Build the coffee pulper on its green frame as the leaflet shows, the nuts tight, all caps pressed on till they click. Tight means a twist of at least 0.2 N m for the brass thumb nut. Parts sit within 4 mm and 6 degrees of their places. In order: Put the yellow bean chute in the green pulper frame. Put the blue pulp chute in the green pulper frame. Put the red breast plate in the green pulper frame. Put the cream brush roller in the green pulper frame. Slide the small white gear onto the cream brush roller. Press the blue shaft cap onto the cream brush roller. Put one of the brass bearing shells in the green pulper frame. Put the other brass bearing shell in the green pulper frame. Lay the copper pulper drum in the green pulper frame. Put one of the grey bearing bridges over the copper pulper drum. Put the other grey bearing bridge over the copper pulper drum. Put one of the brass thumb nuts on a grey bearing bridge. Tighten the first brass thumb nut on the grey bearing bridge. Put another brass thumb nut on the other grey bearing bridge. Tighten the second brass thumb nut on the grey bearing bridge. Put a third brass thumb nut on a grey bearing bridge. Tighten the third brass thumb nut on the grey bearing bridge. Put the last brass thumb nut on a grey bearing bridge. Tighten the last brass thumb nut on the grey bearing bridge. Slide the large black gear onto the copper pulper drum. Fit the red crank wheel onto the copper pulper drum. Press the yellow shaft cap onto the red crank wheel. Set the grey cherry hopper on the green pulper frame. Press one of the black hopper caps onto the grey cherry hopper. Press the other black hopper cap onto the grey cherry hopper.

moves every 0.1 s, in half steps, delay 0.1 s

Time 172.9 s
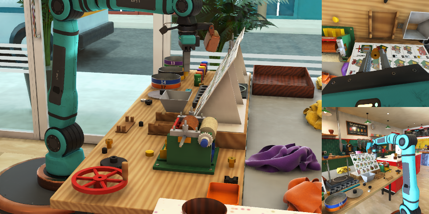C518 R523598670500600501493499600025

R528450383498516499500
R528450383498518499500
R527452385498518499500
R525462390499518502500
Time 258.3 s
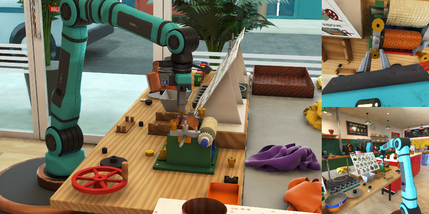C518 R517624629499600500502500400025

R501496503498582499500
R501496503498534499510
R501496503500468500507
R501496503500416500500
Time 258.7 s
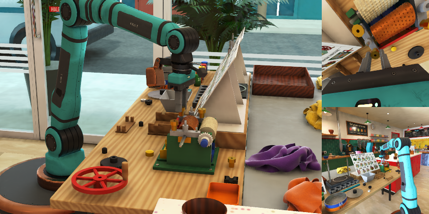C518 R517624630499600500450500413027

R497498501500386500500
R497498501501378498500
R497496501501376498500
R499496502500376500500
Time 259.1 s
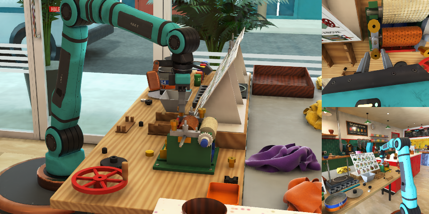C518 R517624630499600500508500400032

R499496502498376499500
R499498504498376499500
R497496503500376500500
R497496501500378500500
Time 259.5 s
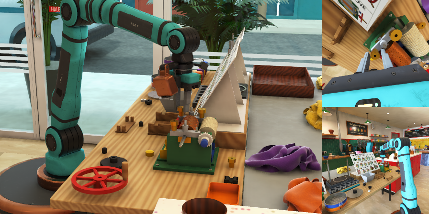C518 R517623630500600500577500436032

R497496501500378500500
R497498501501378498500
R499498504501376498500
R499496502501376498500
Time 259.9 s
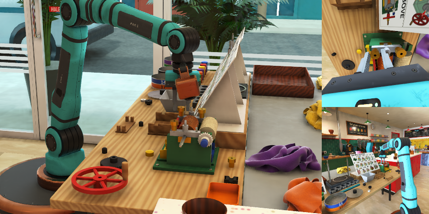C518 R517623630499600500600501508032

R499496502500376500500
R497496501500378500500
R497498501500378500500
R497498501500384500500
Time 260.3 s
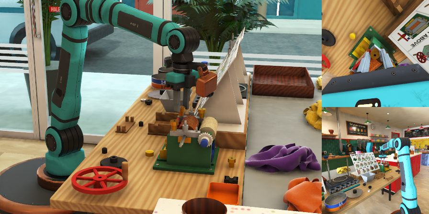C518 R517623630499600500565500576032

R497496501500420500500
R499496502500462500500
hold
hold
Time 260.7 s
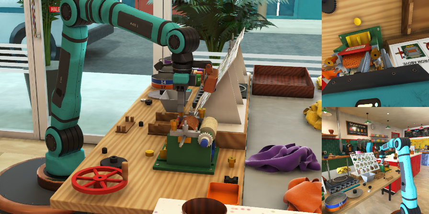C518 R517623629499600500515500599032

hold
R497498503501544498468
R497498503501586498500
R497496501500618500500
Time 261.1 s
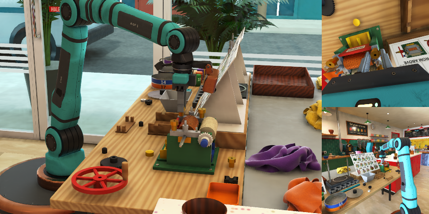C518 R517623629500600500529500596024

R499496504500624500500
R499496504500624500500
R499496504498624499500
R499496502497624501500
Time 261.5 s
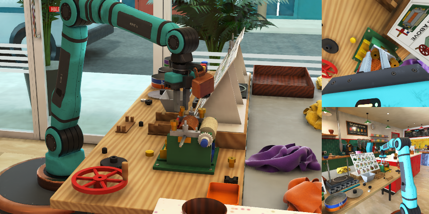C518 R517623629500600500588500548023

R499496502499624502500
R499496502500622500500
R499496502500622500500
R499496504500622500500
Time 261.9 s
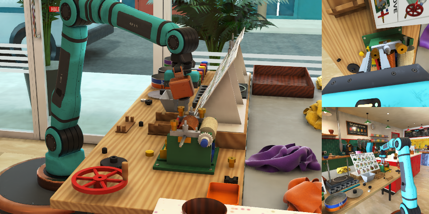C518 R517623629500600500596500472023

R501496504500624500500
R501496504500624500500
R501496503500624500500
R501496503500622500500
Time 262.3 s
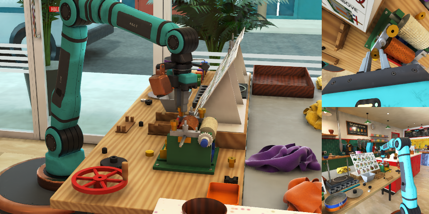C518 R517624629500600500548500412023

R501496503500622500500
R501496503500624500500
R501496503500616500500
R501496503500580500500
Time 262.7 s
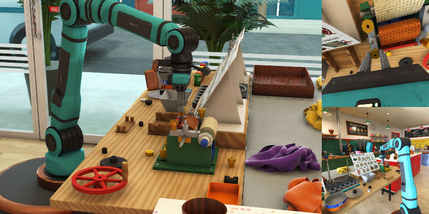C518 R517624630500600500472500404023

R501496503500530500510
R501496503500466500509
R499496502500416500500
R497496501500386500500
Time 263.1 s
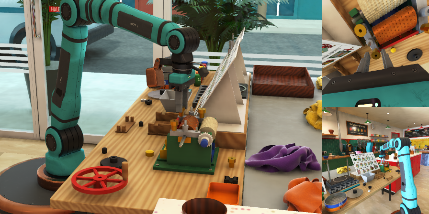C518 R517623630500600500462500407032

R497496501500378500500
R497498501500376500500
R497498503500376500500
R497498503500376500500
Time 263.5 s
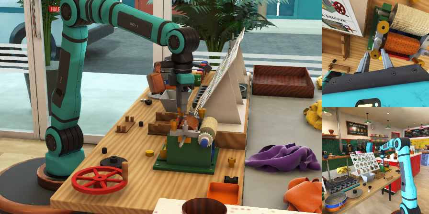C518 R517623629500600500537500407032

R499496504498376499500
R499496502498376499500
R499496502500378500500
R497496501500378500500
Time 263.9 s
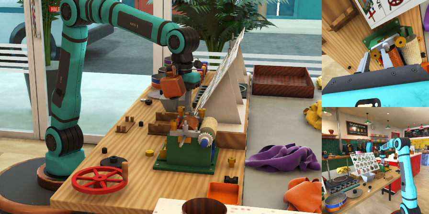C518 R517623630500600500592500461032

R497498501500378500500
R497498501501376498500
R499496502501376498500
R499496502500376500500
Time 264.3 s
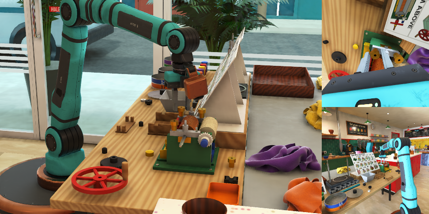C518 R517623629500600500593500537032

R499496504500378500500
R497498503500378500500
R497498501501384498500
R497496501500420500500
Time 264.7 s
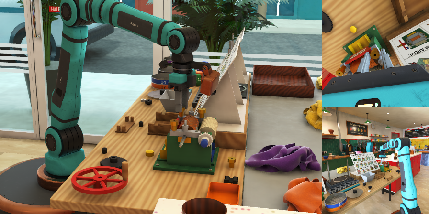C518 R517623630499600500540500592032

R499496502500468500468
R499496502500534500500
R497498501500584500500
R497498501500616500500
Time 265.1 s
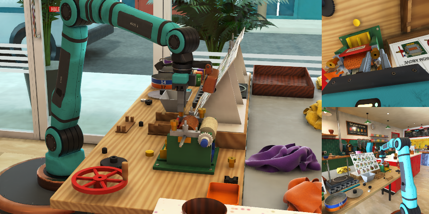C518 R517623629500600500529500596025

R499498504500624500500
R499498504500624500500
R499498504498624499500
R499498504498624499500
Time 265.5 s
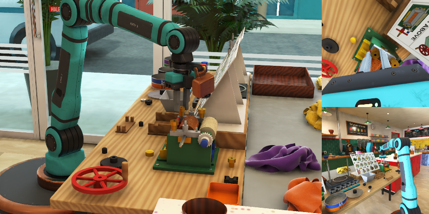C518 R517623629500600500588500548025

R499498504498624499500
R499498504500622500500
R499498504500622500500
R501498504500622500500
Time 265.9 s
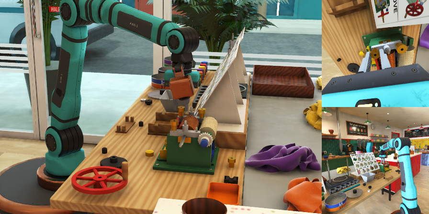C518 R517623629500600500596500472025

R501498504500624500500
R501498504500624500500
R501498503500624500500
R501498503500622500500
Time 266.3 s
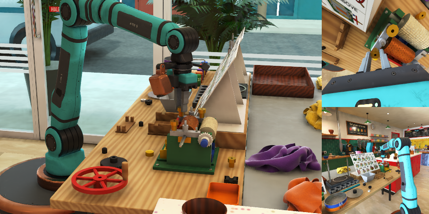C518 R517623629500600500548500412025

R501498503498622499500
R501498503498624499500
R501498503498616499500
R501498503500580500500
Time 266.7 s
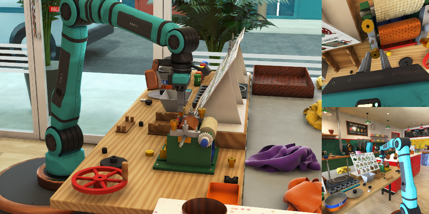C518 R517623630499600500473500404025

R501498503500530500510
R501498503500466500507
R499496502501416498500
R497496501501386498500
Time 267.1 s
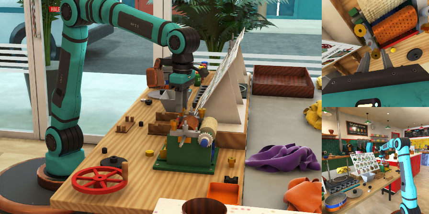C518 R517624630499600500462500407032

R497496501500378500500
R499496502498376499500
R499496502498376499500
R497496503500376500500
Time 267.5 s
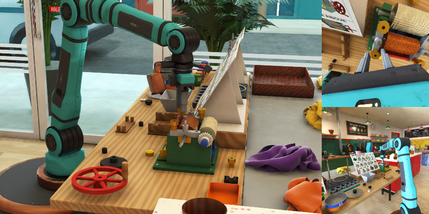C518 R517623629500600500537500407032

R497498503500376500500
R499498502500376500500
R499496502501378498500
R499496502500378500500
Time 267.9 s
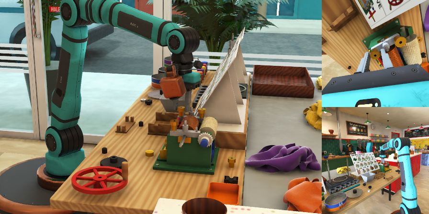C518 R517623630499600500595501470032

R497496501500378500500
R497498501500376500500
R497498501501376498500
R497498503501376498500
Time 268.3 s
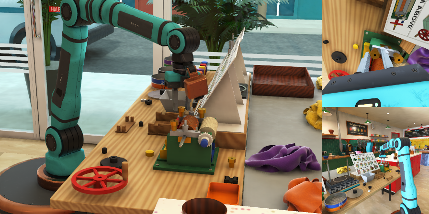C518 R517623629499600500593501537032

R499496504501378498500
R499496502500378500500
R499496502500384500500
R497496501500420500500
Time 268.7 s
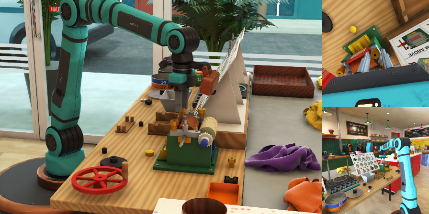C518 R517623630500600500540500592032

R497496501500462500500
hold
hold
hold
R499498504500544500468
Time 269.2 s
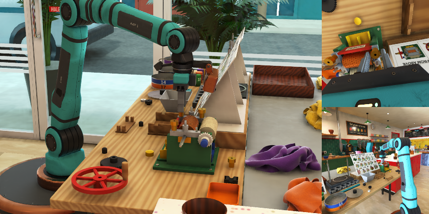C518 R517623629499600500515500599032

R499498504500586500500
R499498504500618500500
R499498504498624499500
R499498504498626499500
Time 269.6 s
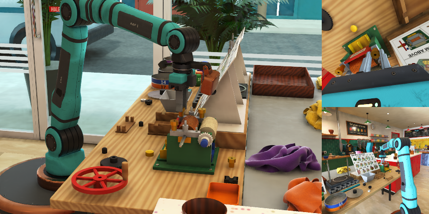C518 R517623629499600500554500584024

R499498504498624499500
R499498504500624500500
R499498504500624500500
R499498504500624500500
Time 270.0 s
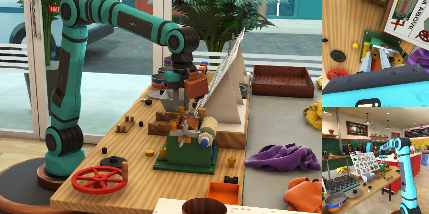C518 R517623629500600500598500521024

R499498504500624500500
R501498504500624500500
R501498504500624500500
R501498504498624499500
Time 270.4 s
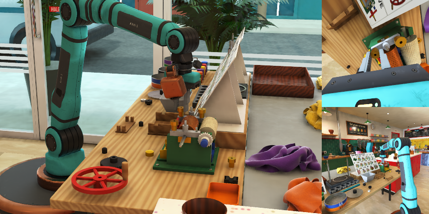C518 R517623629500600500579500438024

R499498502500626500500
R499498502500626500500
R499498502500624500500
R499498502498624499500
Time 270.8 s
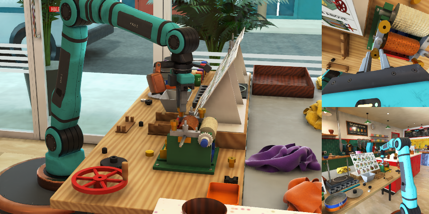C518 R517623629500600500521500402023

R501498503498616499500
R501498503498580499500
R499498502500532500510
R499498502500470500509
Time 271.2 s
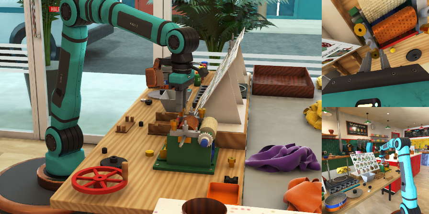C518 R517623629500600500453500412023

R499496502500420500500
R499496504500390500500
R499496504500382500500
R497498501500384500500
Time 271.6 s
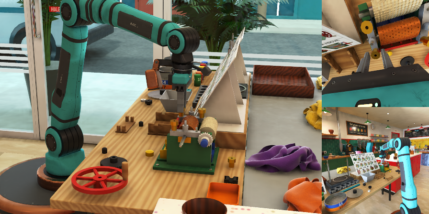C518 R517623630500600500487500401032

R497496501500384500500
R497496501501384498500
R499496504499382497500
R499498502499382497500
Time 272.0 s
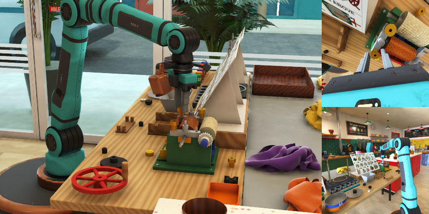C518 R517623629500600501565501424032

R499496502498382499500
R497496501500384500500
R497496503500384500500
R497498503500384500500
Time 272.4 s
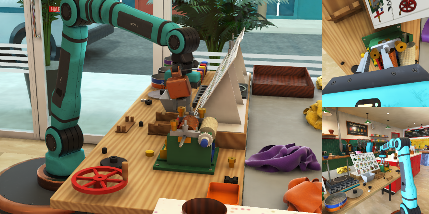C518 R517623629500600500598500479032

R499498502500382500500
R499496502500382500500
R497496501500382500500
R497496501501384498500
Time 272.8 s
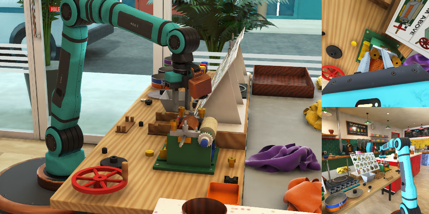C518 R517623630499600500586501551032

R497496501501390498500
R499498502500424500500
R499498502500472500468
R499498502500538500500
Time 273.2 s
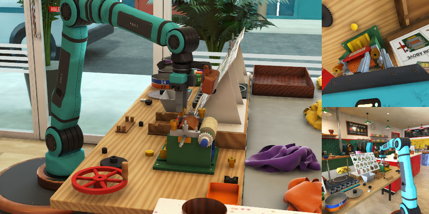C518 R517623630500600500533500594030

R497496503500588500500
R497496503500618500500
R499496504500628500500
R499496504498630499500
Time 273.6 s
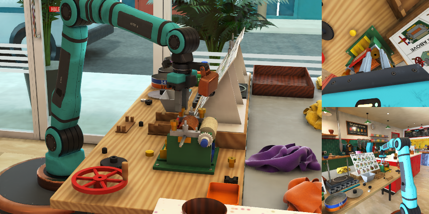C518 R517623629499600500569500572024

R499496504498630499500
R499496504498628499500
R499496504500628500500
R499496504500628500500
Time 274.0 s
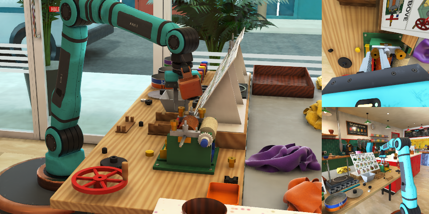C518 R517623629500600500600500499023

R501498504500630500500
R501496504500630500500
R501496503500622500500
R501496503500586500500
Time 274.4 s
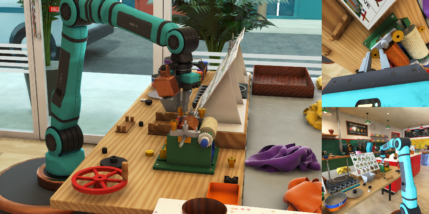C518 R517623629500600500561500421024

hold
R497498501500514500500
hold
hold
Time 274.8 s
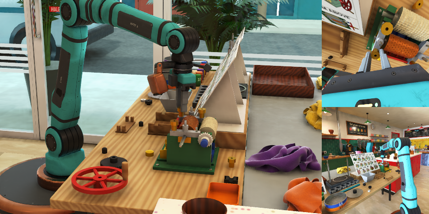C518 R517623630500600500538500407025

R497498501500536500500
R497498501500564500500
R497498501500560500500
hold
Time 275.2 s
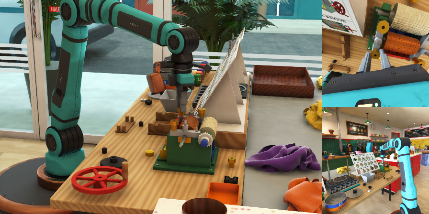C518 R517623629500600500521500402025

hold
hold
R499496502500534500500
R499496502500560500500
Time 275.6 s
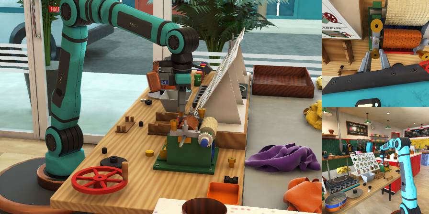C518 R517623629500600500508500400024

R499496502500556500500
R497496501500528500500
hold
hold
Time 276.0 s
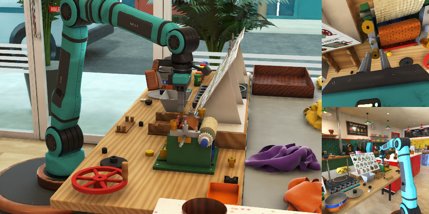C518 R517623629500600500480500402024

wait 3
R497496503
hold
hold
R497496503500536500500
R497496503500564500500
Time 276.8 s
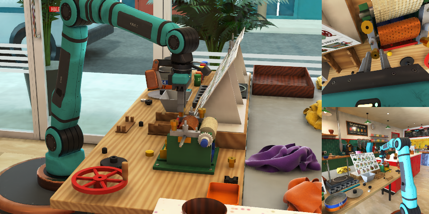C518 R517623629500600500479500402024

R497496503500560500500
hold
R499496502
hold
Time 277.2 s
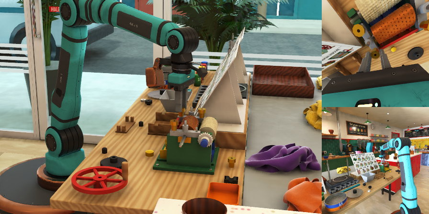C518 R517623630500600500452500412025

R499496502500502500500
R499496502500502500510
R497496501500502500509
hold
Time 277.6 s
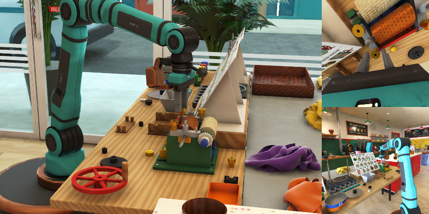C518 R517623630500600500451500413035

hold
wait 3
R497474503498498499500
R499452502498494499500
R503446499500488500500
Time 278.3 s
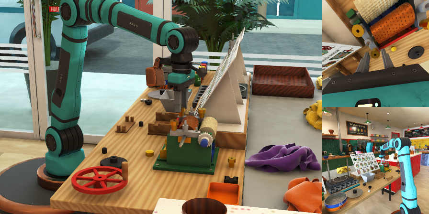C518 R517623629500600500451500413034

R509460492500480500500
R520474483500466500500
R528480478500452500504
R536482472500436500500
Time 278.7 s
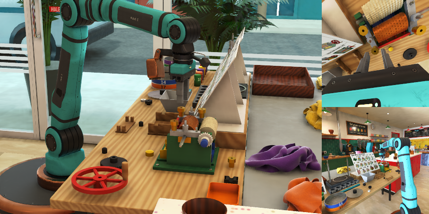C518 R518615628500600500462500408034

R543482466500426500500
R548482461500420500500
R552484456498420499500
R555490455498420499500
